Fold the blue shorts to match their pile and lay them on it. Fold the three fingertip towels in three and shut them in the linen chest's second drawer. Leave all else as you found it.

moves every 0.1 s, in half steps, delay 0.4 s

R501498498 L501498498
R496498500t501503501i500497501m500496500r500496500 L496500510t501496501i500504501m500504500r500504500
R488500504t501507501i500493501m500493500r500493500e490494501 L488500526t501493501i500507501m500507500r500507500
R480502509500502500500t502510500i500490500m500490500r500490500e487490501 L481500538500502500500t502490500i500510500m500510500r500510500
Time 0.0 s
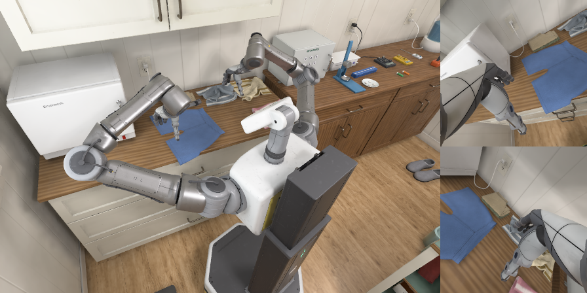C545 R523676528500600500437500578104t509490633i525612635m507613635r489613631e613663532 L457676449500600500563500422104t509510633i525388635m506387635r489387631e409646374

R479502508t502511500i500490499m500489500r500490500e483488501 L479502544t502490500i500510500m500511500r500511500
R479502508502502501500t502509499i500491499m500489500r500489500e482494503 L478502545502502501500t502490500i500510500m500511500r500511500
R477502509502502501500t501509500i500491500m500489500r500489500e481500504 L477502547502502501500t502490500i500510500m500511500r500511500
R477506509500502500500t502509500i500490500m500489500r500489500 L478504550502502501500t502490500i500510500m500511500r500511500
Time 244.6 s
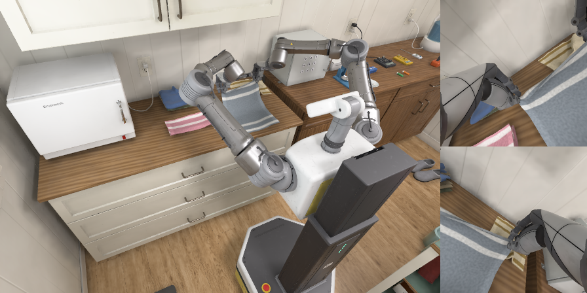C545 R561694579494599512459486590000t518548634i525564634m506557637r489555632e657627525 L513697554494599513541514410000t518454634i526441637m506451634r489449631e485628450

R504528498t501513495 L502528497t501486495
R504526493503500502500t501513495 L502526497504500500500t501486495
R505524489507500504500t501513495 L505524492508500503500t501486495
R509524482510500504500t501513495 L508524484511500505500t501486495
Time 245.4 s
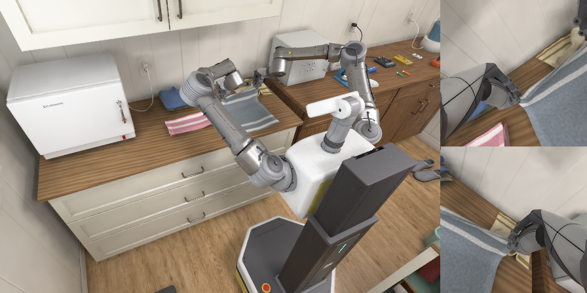C545 R562705578491598518459480589000t518548634i525564634m506557637r489555632e658630526 L514708554492598518541520411000t518454634i526441637m506451634r489449631e485631452

R515516465510500504500t501513495 L514512466508500505500t501486495
R515514465512500503500t501513495 L514512466510500506500t501486495
R515514465512500503500t501513495 L515510469510500506500t501486495
R515514465510500504500t501513495 L515512469510500504500t501486495
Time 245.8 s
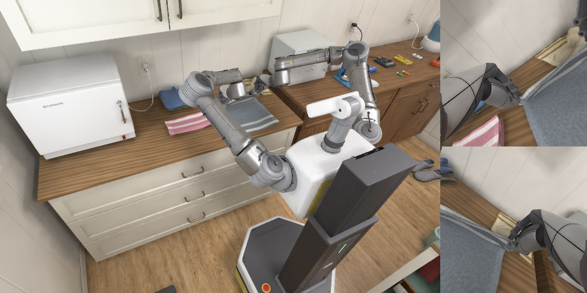C545 R565710573488596526460472587000t518548634i525564634m506557637r489555632e660630526 L516712549488596526540529413000t518454634i526441637m506451634r489449631e485630451

R515516465507500504500t501513495 L514514471510500504500t501486495
R513518468507500504500t501513495 L513514473507500504500t501486494e505508510
R513518473506502502500t501513495 L512516474505500503500t501486494e505506510
R513518473504502500500t501513495 L512516474503500502500t501486495
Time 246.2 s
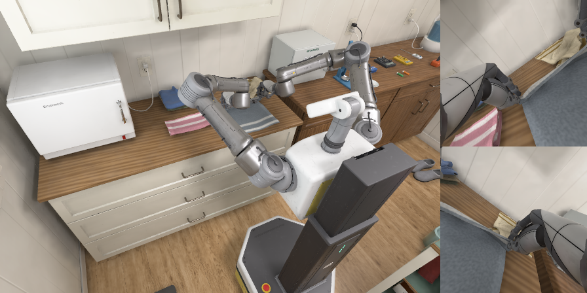C545 R568713566485593534461463584000t518548634i525565634m506557637r489555632e661631526 L519715542485593534539537415000t518454634i526441637m506451634r489449631e484631451

R512518474504500500500t501513495 L511516476503500502500t501486495
R511516476506500502500t501513495 L508514479503500502500t501486495
R510516478t501513495 L507512481503498502500t501486495
R508514479503500502500t501513495 L508512484503498502500t501486495
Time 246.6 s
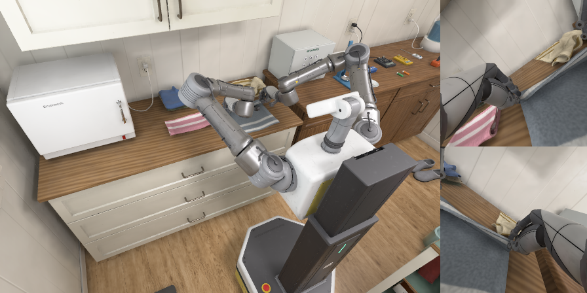C545 R571717559482590539462457582000t518548634i525565634m506557637r489555632e662633527 L522718537482590539537543418000t518454634i526441637m506451634r489449631e484632452

R505508489t501513495 L505506489t501486495
Rt501513495 Lt501486495
Rt501513495 Lt501486495
Rt501513495 L501498498t501486495
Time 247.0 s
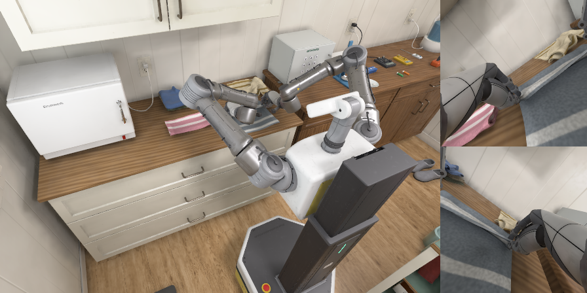C545 R573721554481589542463454581000t518548634i525565634m506557638r489555632e661636529 L524721533481589542537546419000t518454634i526441637m506451634r489449631e484635454

Rt501513495 Lt501486494
Rt501513495 Lt501486494i497513495
Rt501512495m500492496r500501500 L501498498503502499500t501488495i497512496m500501499r500499500
Rt499501498i500501500m500501497r500508500 Lt499498498i498503498m500492501r500491501
Rt497485500i500509501m500515500r500517500 L499498497500500500500t497514500i499489499m500480502r500478502
Rt496476501i500512502m500518499r500520500 Lt497519500i500483500m500477502r500477500
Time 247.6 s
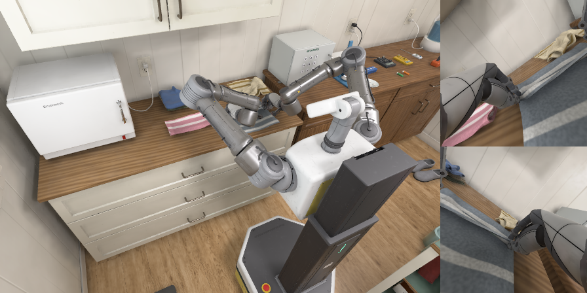C545 R574722553481588543463453580000t518548634i525565634m506557638r489555632e660637529 L524722531480589542537546420000t518453634i526440637m506451634r489449631e485635455

Rt496474501i500511501m500515499 Lt496522500i499483499m500484500r500485499
Rt498486500i500505500m500509498r500508500 Lt498513500m500488500r500491499
Rt499496500 Lr500496500
Rm500502500 Lt500501500i500499500
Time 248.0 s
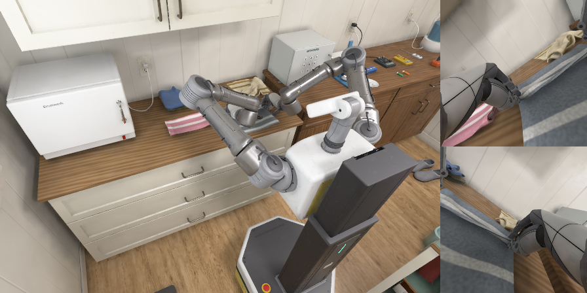C545 R574722553481588543463453580009t517542633i525570635m506565637r489567632e660637529 L524722531481588543537547420006t517460634i525436636m507439635r489435633e484635455

Rt500501500
hold
hold
R501496498
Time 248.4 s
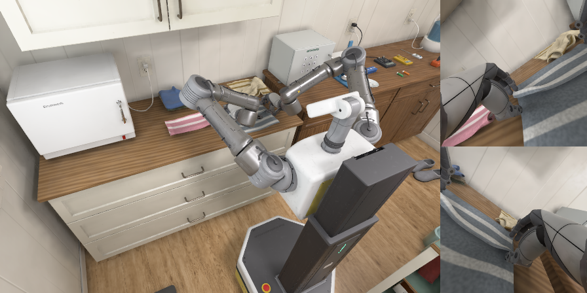C545 R574722553481588543463453580038t514523634i525577635m506578635r489578632e660637529 L524722531481588543537547420038t514477634i524422635m507423635r489422631e484635455

hold
R500494496 L501496498
R502492494 L500492496
R502490494 L502490494
R502486494 L502486494
R502482494 L503480495
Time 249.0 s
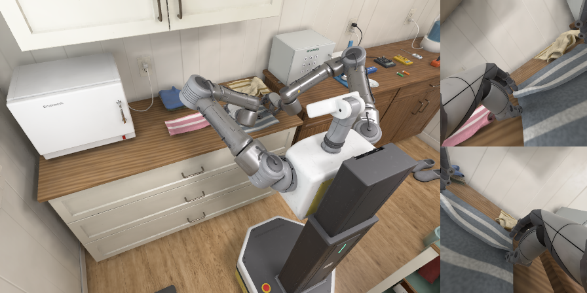C545 R574722553481588543463453580037t514524634i525577635m506578635r489578632e661637529 L524722531481588543537547420038t514476634i525422635m507422635r489422632e484635455

R503476492498500499500 L504474493498500499500
R505466492495500497500e512470484 L505466492494500498500
R506460490489500495500e517462480 L508460491490500496500
R508462484487500494500 L513464487487500494500
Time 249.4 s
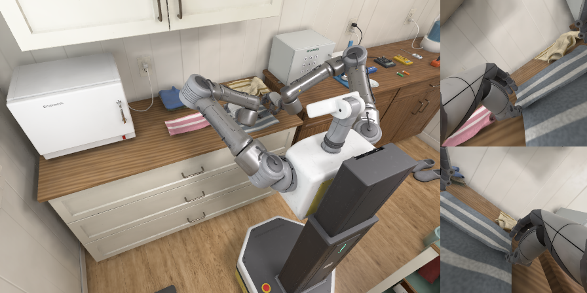C545 R574720552481588543463453580037t514524634i525577635m506578635r489578632e662635528 L524720531481588543537547420038t514476634i525422635m507422635r489422632e484633453

R508470477485500493500 L519470481484500492500
R511480471483500494500 L524480473482500491500
R515486465481500493500 L529488466482500491500
R517492459480498490500 L533492459482500491500
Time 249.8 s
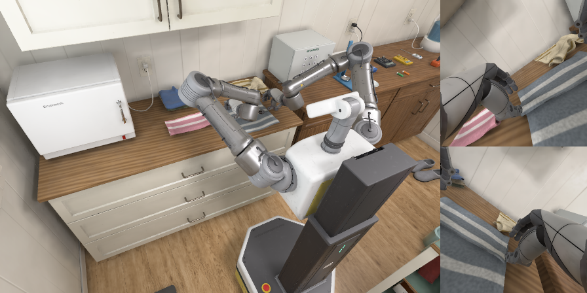C545 R575714551483590539463457582037t514524634i525577635m506578635r489578632e664630525 L526714529482590539537543418038t514476634i525422635m507422635r489422632e485629450

R518496457482498491500 L534496458482500491500
R517502459484500492500 L530502460483500494500e508490498
R516510463485502493500 L528510463484500495500e510494504
R515518469485500493500 L524518466487500494500e505502508
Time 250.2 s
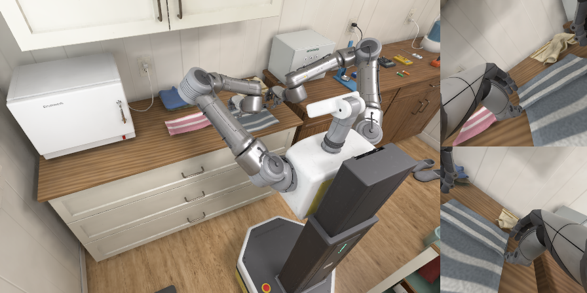C545 R578709543488596526460472587037t514524634i525577635m506578635r489578632e669623521 L532709522488596526540528413038t514476634i525422635m507422635r489422632e485623446

R514524471487500494500 L520524468488500492500
R510528473489500495500 L517528473489500495500
R507524478490500496500e490504505 L514524478490500496500
R505512489e492500502 L507512485
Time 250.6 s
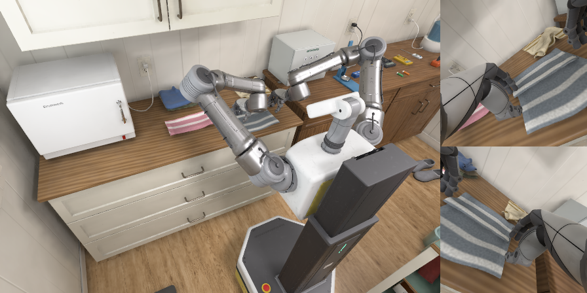C545 R582711534494599514459485590037t514524634i525577635m506578635r489578632e671623520 L539711513493599514541516410038t514476634i525422635m507422635r489422632e487621446

Re496502502 L502502494
hold
hold
R499508497 L500508500
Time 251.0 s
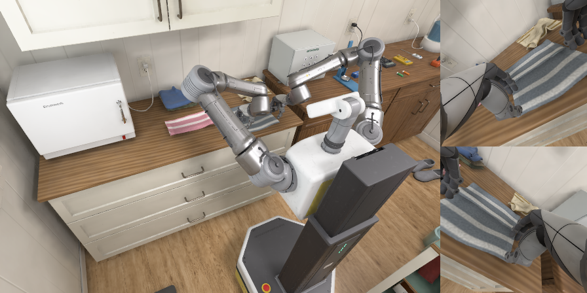C545 R584716529497600507459493591037t514524634i525577635m506578635r489578632e670624521 L542716508497600507542508410038t514476634i525422635m507422635r489422632e488623448

R499518497 L499516497
R499524497 L499522497
R499526497502500501500 L499526497
R499526497 L501526498502500501500
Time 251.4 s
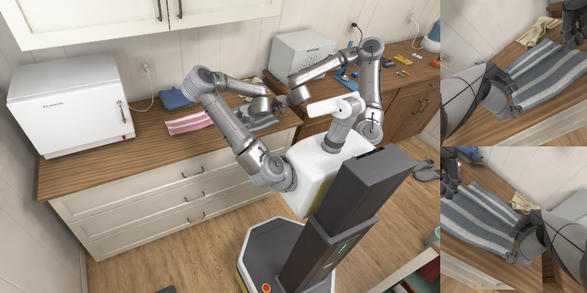C545 R585716529497600506459493591037t514524634i525577635m506578635r489578632e670623521 L542717508497600506542507409038t514476634i525422635m507422635r489422632e488623449

R499526497503500499500 L502526497
R501522498 L500524496503500499500
R501520498502500501500 L499520497
L499510497
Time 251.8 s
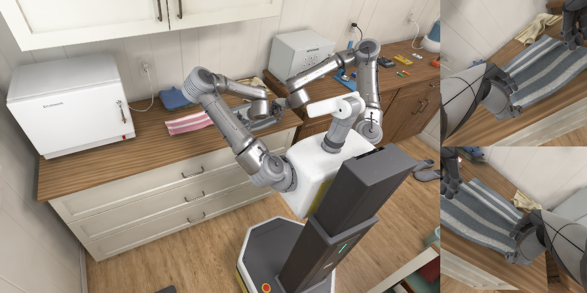C545 R584722529496600507459493591037t514524634i525577635m506578635r489578632e667627524 L542722508497600506542507410038t514476634i525422635m507422635r489422632e488627452

Lt500500501
hold
Lt500501501
Rt500500501i500499500m500499500r500497499 L500508500t500500501i500502500m500502500r500502500
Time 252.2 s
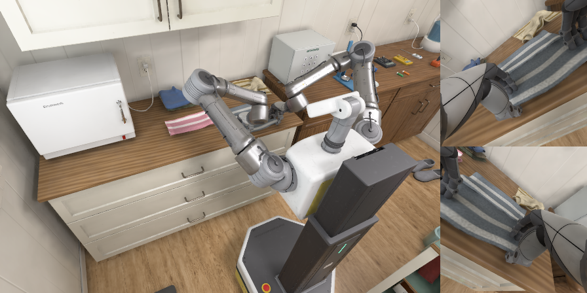C545 R584726529497600508458491591037t514524634i525577635m506578635r489578632e665629525 L542726508497600508542508410038t514476634i525422635m507422636r489422632e488629454

R498506499t500503500i500496500m500495500r500494499 L500508500502500501500t501496500i500505500m500505500r500505500
Rr500494500 Lm500505500r500505500
Rt501504500i500496500m500495500r500495500 Lt501495500i500505500m500506500r500505500
Ri500496500m500495500r500496500 Li500505500m500506500r500505500
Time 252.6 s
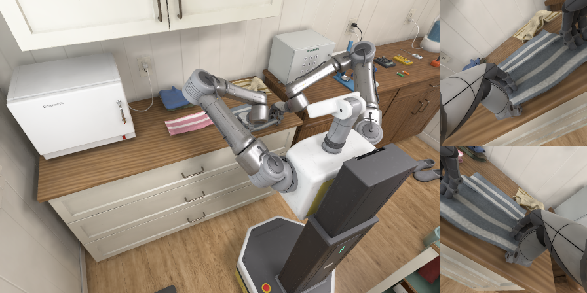C545 R584726529496600507458492591036t514525634i525577635m506578635r489578632e665630525 L542726507497600507542508410037t514475634i525423635m507422636r489422632e488629454

Ri500496500m500495500r500495500 Li500505500m500506500r500505500
Rt501504500i500496500m500495500r500495500 Lt501494500i500505500m500506500r500506500
Rt501505500i500496500m500495500r500495500 Li500505500m500506500r500506500
Ri500496500m500495500r500495500 Lt501493500i500505500m500506500r500506500
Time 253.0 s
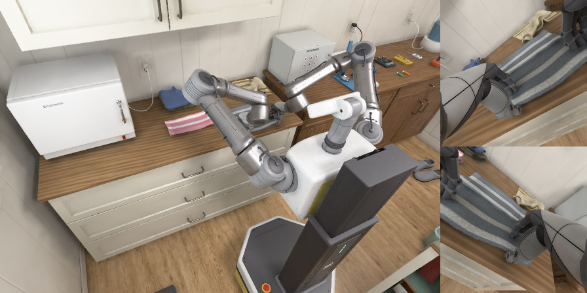C545 R584726529497600507458492590031t515526634i525573635m506573635r489571631e665630525 L542726507497600507542508409030t514474634i525428635m507428636r489428632e488629454

Rt501506500i500496500m500495500r500495500 Lt501492500i500505500m500506500r500506500
Rt501507500i500496500m500495500r500495500 Lt502491499i500506500m500506499r500506500
Rt501507500i500496500m500495500r500495500 Lt502490499i500506500m500506499r500506500
Rt501508499i500495500m500494499r500495500 Lt502490499i500506500m500506500r500506500
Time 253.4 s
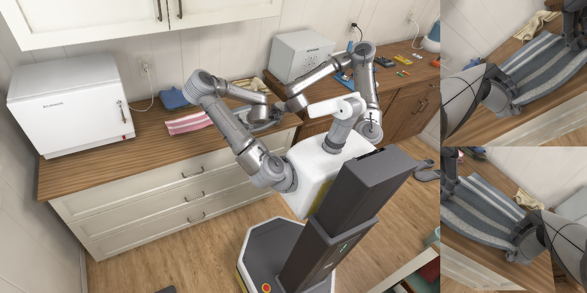C545 R584726529497600507458492590024t515527634i525567635m506566635r489565631e665630525 L542726507497600507542508409022t515474635i525435636m507436636r489436632e488629454

Rt502510499i500495500m500494500r500495500 Li500506500m500505500r500506500
Ri500495500m500495500r500495500 Lt501491499i500506499m500505500r500505500
Rt501507500i500495500m500495500r500495500 L498508499t501492500i500506499m500505500
Rt501506500i500495500m500495500r500496500 Lt501491500
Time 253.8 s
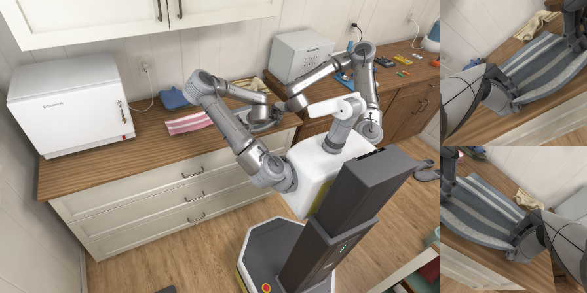C545 R584726528497600507458492591018t515528635i525563635m507561636r489559631e665629525 L542726507497600507542508409011t515469635i525441636m507442635r489443632e488629454

Rt501507500i500495500m500495500 Lt502490499m500501499
Rt501508500i500494499m500499500 Lt502488497i499504499m499504498
Rt501508498i499496499m500497499 Lt502483495i498507497m499506497
Rt502514496i498493498m499494498 Lt503479493i497509496m499508497
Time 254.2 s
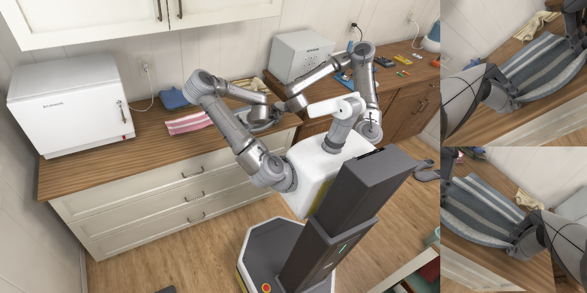C545 R584726529496600508458491591005t516536635i525557636m507556636r489553632e665630525 L542726508497600508542508409003t516465636i525447635m507446636r489448632e488629454

Rt502519494i497490496m499492497 Lt503479493
Rt502520494i498489496 Lt502480494
Rt502520494 Lt502480494
Rt502519494 Lt502480494
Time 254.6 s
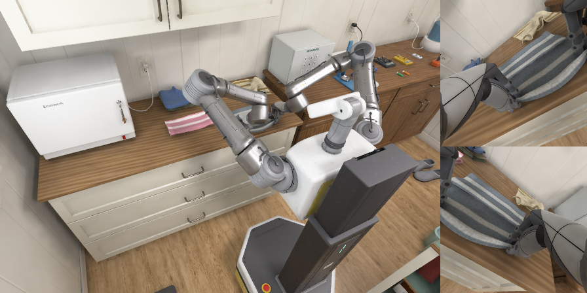C545 R584726529496600508458491591003t516537636i526556636m507555636r489551632e665629525 L542726507497600508542508409001t516464636i526447635m506446636r489449632e488629454

Rt502520494 Lt502480494
Rt502520494 Lt502480494
Rt502520494 Lt502480494
Rt502520494 Lt502480494
Rt502520494 Lt502480494
Rt502520494 Lt502480494
Rt502520494 Lt502480494
Rt502520494 Lt502480494
Rt502520494 Lt502480494
Rt502520494 Lt502480494
Rt502520494 Lt502480494
Rt502520494 Lt502480494
Rt502520494 Lt502480494
Rt502520494 Lt502480494
Rt502520494 Lt502480494
Rt502520494 Lt502480494
Rt502520494 Lt502480494
R501498498498500499500t502520494 L497498501499500502500t502480494
R498486499497500498500t502520494 L494486501497500501500t502480494
R498474499497500498500t502520494 L494476501497500498500t502480494
R499468497496500500500t502520494 L496468500497500498500t502481494
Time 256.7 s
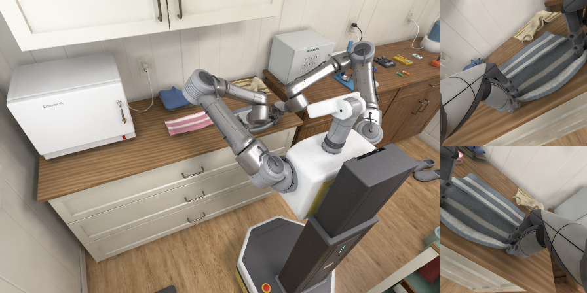C545 R584726529496600508458491591001t516537636i527554636m506554636r489551632e664629525 L542726507497600508542508409000t516463636i525447635m506447636r489449632e488629454

R498466499496500500500t502520494 L496466502497500498500t502481494e496480481
R496468502495500497500t502520494 L494468506497500498500t502481494
R496470507493500496500t502520494 L492468509493500496500t502481494
R492468512490500496500t503520494e509488489 L490468515489500495500t502481494
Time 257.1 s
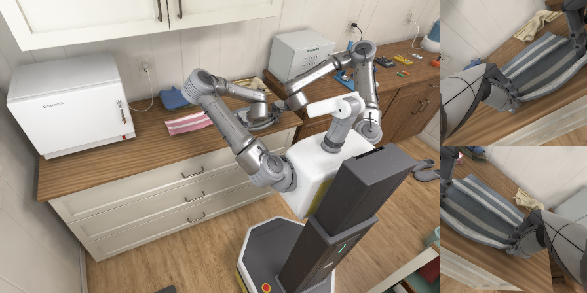C545 R584724529498600506458493591001t516537636i527553636m506554637r489551632e666628524 L541724508497600506542506409000t516463636i525447635m506447636r489449632e487628452

R490468520487500494500t503520494e507490493 L490470520487500494500t502481494
R488470526487500494500t503520494 L490472522488500492500t502481494
R486476529487500494500t503520494 L488476526487500494500t502481494
R485482531484500495500t503520494 L486480529485500493500t502481494
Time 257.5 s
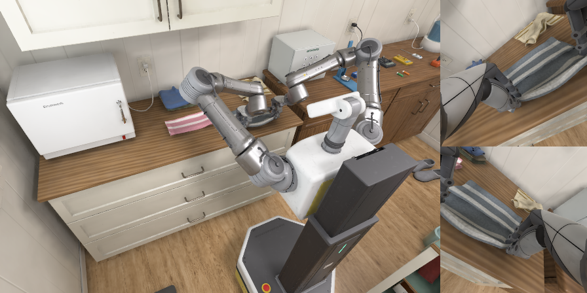C545 R583716530500600501458499591001t516537636i527553635m506554637r489551632e669623521 L540716510500600501542501409000t516463636i525447635m506447636r489449632e485623446

R485486535483500494500t503521494 L484484533484500492500t502481494
R485488535484500492500t503521494 L483488534484500492500t502481494
R482492536485500493500t503521494 L483494534485500493500t502481494
R484498537485500493500t503521493 L483498534485500493500t502480494
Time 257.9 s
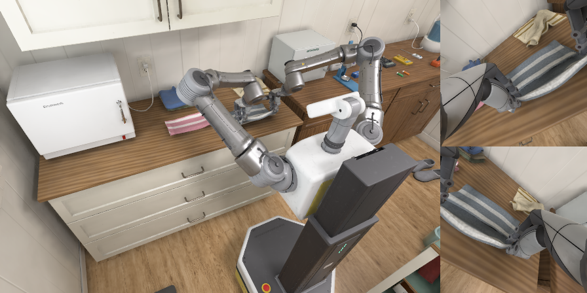C545 R581711535504600492459509591001t516536636i527553635m506554637r489551632e669623521 L538711514504600492542491410000t516463636i525447635m506447636r489449632e484624445

R485504535485500493500t503521493 L483504534484500492500t502480494
R485508535485500493500t503521493 L483508534485500493500t502480494
R483512534485500493500t503521494 L484514533487500491500t502480494
R484516533485500493500t503521494e461530516 L485514531487500491500t502480494
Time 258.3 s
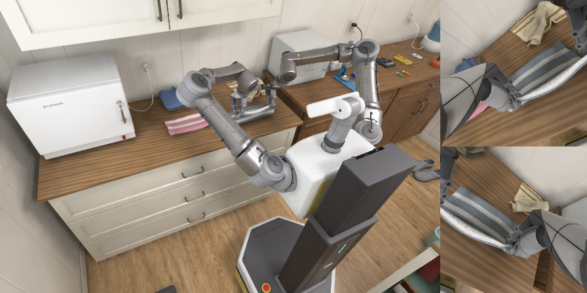C545 R577708543510597479460523589001t516536636i527553635m506554637r489551632e666627524 L534708522509597479541477412000t516463636i525447635m506447636r489449632e483628448

R486516529489500495500t503521494e463526514 L487516527489500495500t502480494e514526530
R488516526490500496500t503521493 L488516523490500496500t502480494
R490516522492500497500t503521493 L489516521492500497500t502480494
R490520522494500498500t503521493 L490520520495500497500t502480494
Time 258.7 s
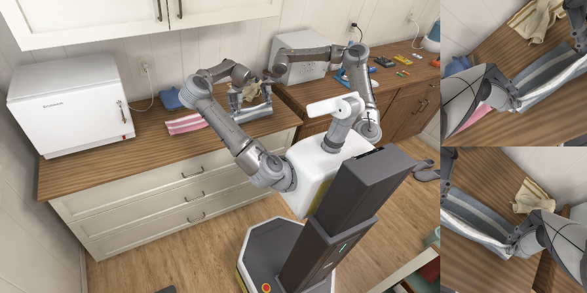C545 R573710551516593466461537584001t516536636i526553635m506554637r489551632e657634528 L531710530516593466539462416000t516463636i525447635m506447636r489449632e484637455

R490520520495500497500t503521494 L491522518495500497500t502480494
R491522518495500497500t503521494 L492522516495500497500t502480494
R493522515495500497500t503521494 L493522515495500497500t502480494
R495520511497500498500t503521493 L492518512496500500500t502480494
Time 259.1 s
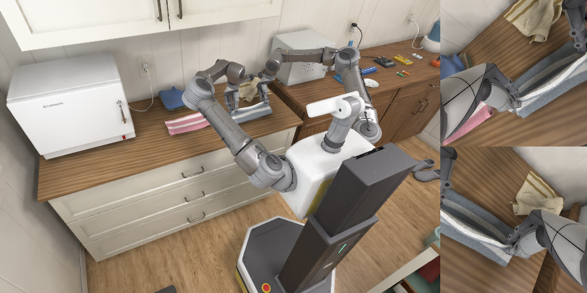C545 R571714557519590460463545581001t516536636i526553635m506554637r489551632e653638530 L528713535519590460537455419000t516463636i525447635m506447636r489449632e486640459

R497510505t503521493 L497512505t502480494
R500502500500500500500t503521493 Lt502480494
Rt503521494 Lt502480494
Rt503521494 Lt502480494
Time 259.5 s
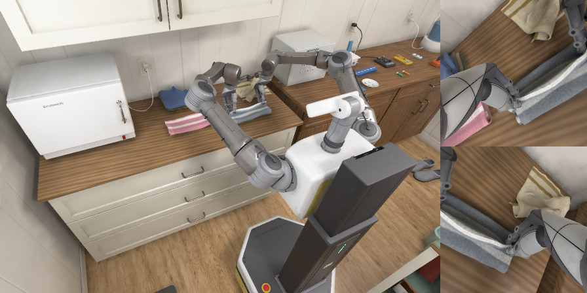C545 R569719561521587455464549579001t516536636i526553635m506554637r489551632e648644532 L526719539521587455536451421000t516463636i525447635m506447636r489449632e488646463

Rt503521494 Lt502480494
Rt503521494 Lt502480494
Rt502518494i497494497m500496497r500502500 Lt502483495i499506498m500503498r500497500
R500498500t501507497i499506501m500507499r500512501 L500498500t500497497i500492501m500490500r500488501
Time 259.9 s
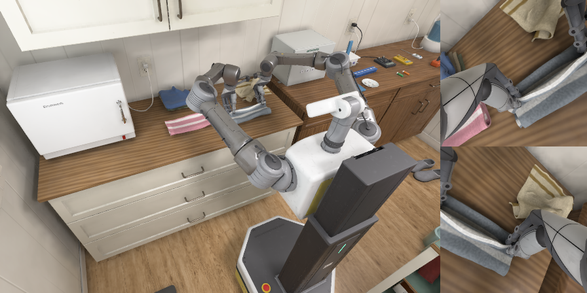C545 R568720562521587455464550579001t516536636i526553635m506554636r489551632e647645532 L526720540521587455536450421000t516463636i525447635m506447636r489449632e489647464

R499496502t499493498i499518501m500517500r500522500 L499496502t498512498i502478501m500477500r500477502
R499496502t498489498i501521501m500521499r500523500 L499496502t497518499i500476501m500474500r500475501
R499494502t498486499i500521498m500516499r500515499 L499494502t497518499i500477498m500482499r500485499
R499492502t499492500i499512499 L499492502t499509499i499488498m500491499r500492498
R498490503i499505499m500503500 L498490503t500502500i499495499r500495498
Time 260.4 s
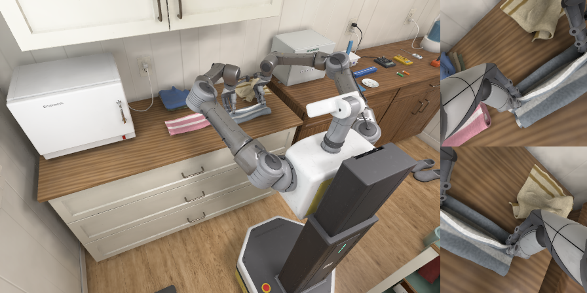C545 R568720562521587455464550579002t516536636i525553635m507555636r489554632e646645532 L526720540521587455536450421001t516462636i526446636m507445636r489445632e489647464

R497490505 L496490507r500496499
R495488508t500501500i500499500 L496488510r500498500
R495484511 L496484510
R496476507503500502500 L496474507504500500500
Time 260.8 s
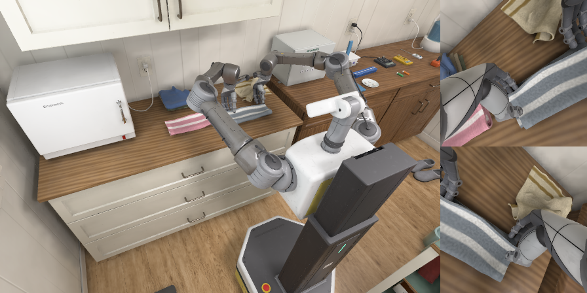C545 R568719563521587455464550579037t514524634i525577635m507576635r489577631e646645532 L525719541521587455536450421045t514480634i525419635m507419635r489421632e489647465

R498468503507500504500 L498464503511500505500
R500462500513500506500 L500462500516500508500
R501462498517500506500 L502468497521500508500
R503464499518500509500 L503478492522500510500
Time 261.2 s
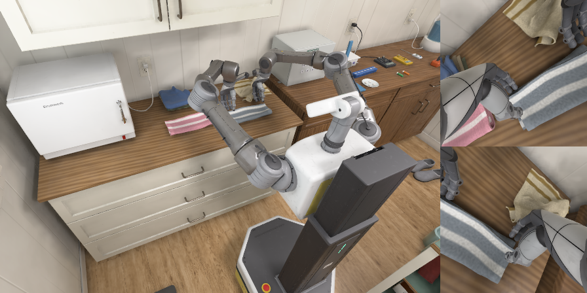C545 R567717565521587455464550579036t514525634i525577635m507577635r489577631e644645532 L524717544521587455536450421045t514480634i525419635m507418635r489418631e491647466

R506464499518500509500 L505490489521500511500
R514468497521500508500e529468488 L510498485523500512500
R518470497521500508500e533468485 L516500479524500511500
R524472499520500510500 L517502473522500510500e500468478
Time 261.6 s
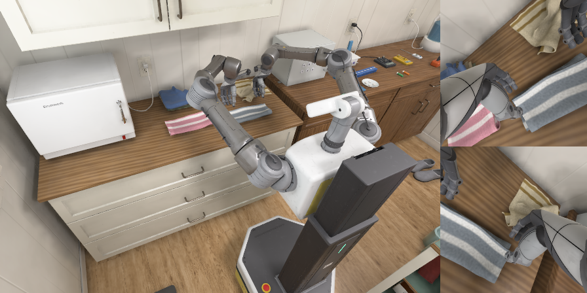C545 R566709567517592464462540583036t514525634i525577635m507577635r489577631e649639530 L524710545516593467539463415045t514480634i525419635m507418635r489418631e488639460

R527476498518500509500 L519504470522500510500e503468481
R527482498516500508500 L522506469521500508500
R527486498515500507500 L521508471516500508500
R520490498511500505500 L514506478513500506500
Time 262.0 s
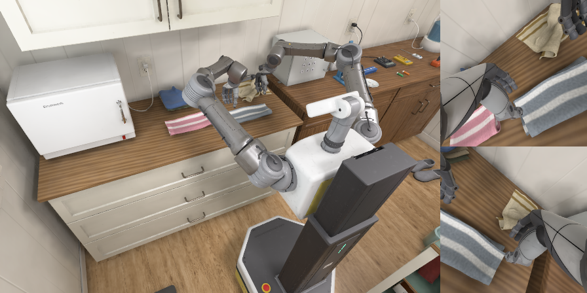C545 R569702567510597479459524588036t514525634i525577635m507577635r489577631e658631527 L526710542507598484541482410045t514480634i525419635m507418635r489418631e487632455

R509496496
L500500496
hold
hold
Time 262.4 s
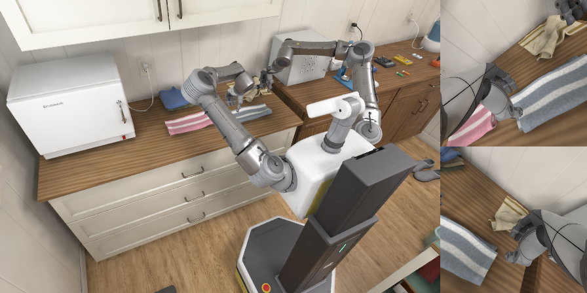C545 R574699568504599490458511590036t514525634i525577635m507577635r489577631e665628525 L530711537502600498541497409045t514480634i525419635m507418635r489418631e487628452

hold
hold
R500496496 L500496496
hold
